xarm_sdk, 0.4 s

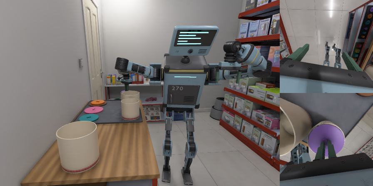R -35 -534 145, -2 0 -100, -55 -84 1, 11. L 414 219 333, 0 0 -100, 0 -100 0, 110. Base. Camera 1422 -191 516, -96 -14 -26, -14 99 -1
right.set_servo_cartesian([-35.0, -533.8, 144.7, 179.4, 0.7, -33.1])
right.set_gripper_position(84)
left.set_servo_cartesian([414.3, 218.8, 332.9, 179.9, 0.0, 0.2])
left.set_gripper_position(850)
base.move(0.0, 0.0, 0.0)

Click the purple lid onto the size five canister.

right.set_servo_cartesian([-34.9, -533.1, 128.7, 179.4, 0.7, -33.2])
right.set_gripper_position(0)
left.set_servo_cartesian([414.3, 218.9, 332.6, 179.9, 0.0, 0.2])
base.move(0.1, 0.0, 0.0)
